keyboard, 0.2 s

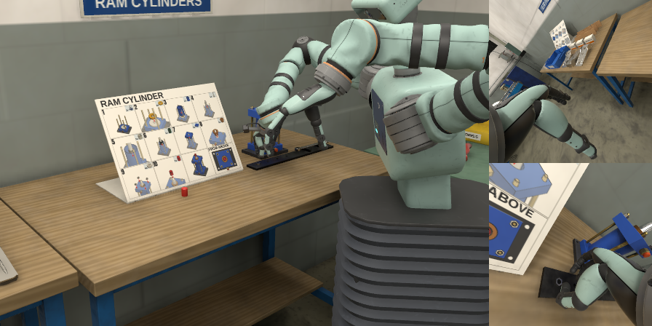R 54 540 1613, 0 100 0, -18 0 98, 12, tips 15 22 90, 14 57 92, 5 37 62. L 93 267 854, 0 100 0, 96 0 26, 81, tips 13 10 103, 18 -89 104, 3 -90 105. Base. Camera 576, 0 33 94, 100 -1 0

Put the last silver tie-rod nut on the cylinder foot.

R> f17 w1
